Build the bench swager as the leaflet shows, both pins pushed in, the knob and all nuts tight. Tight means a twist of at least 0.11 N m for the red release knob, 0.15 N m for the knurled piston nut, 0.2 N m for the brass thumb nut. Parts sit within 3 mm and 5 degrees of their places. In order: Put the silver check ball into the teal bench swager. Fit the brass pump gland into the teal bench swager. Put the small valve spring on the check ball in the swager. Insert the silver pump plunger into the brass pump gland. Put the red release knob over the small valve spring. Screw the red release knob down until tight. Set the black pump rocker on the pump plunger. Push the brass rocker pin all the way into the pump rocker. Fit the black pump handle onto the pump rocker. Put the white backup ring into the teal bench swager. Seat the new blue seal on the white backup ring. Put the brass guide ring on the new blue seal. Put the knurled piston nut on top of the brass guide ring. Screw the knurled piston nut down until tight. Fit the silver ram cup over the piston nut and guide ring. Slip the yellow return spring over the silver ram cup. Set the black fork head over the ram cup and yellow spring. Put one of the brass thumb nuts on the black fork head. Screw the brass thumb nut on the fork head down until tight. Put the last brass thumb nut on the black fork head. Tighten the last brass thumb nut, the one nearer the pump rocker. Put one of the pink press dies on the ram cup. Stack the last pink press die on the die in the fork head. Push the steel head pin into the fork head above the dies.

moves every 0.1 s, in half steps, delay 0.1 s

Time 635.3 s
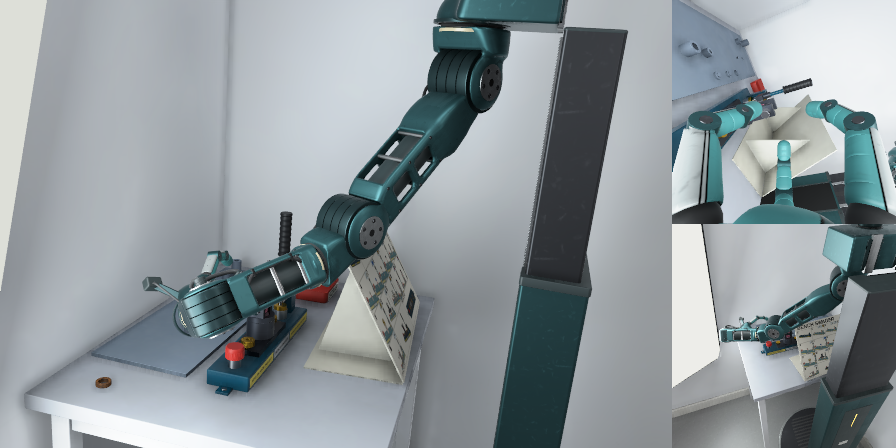C515 R461597498516502599573433489060t500462653i533519653m467519652e510563482

hold
hold
hold
hold
hold
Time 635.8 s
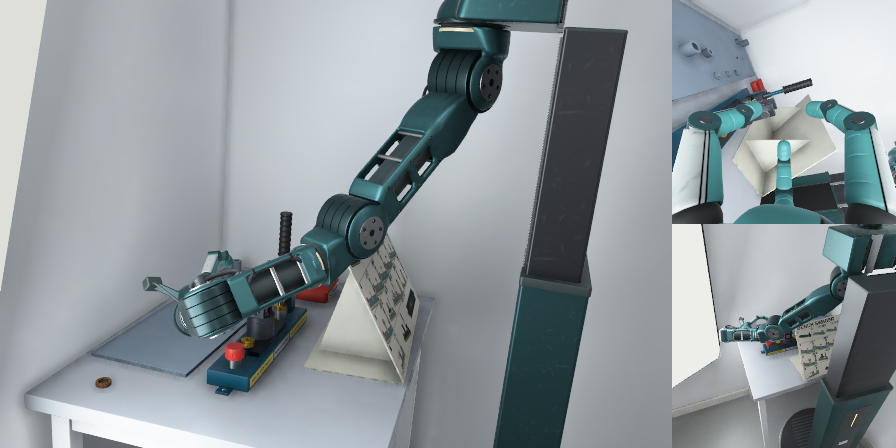C515 R461597498516502599573433489060t500462653i533519653m467519652e510563482

done
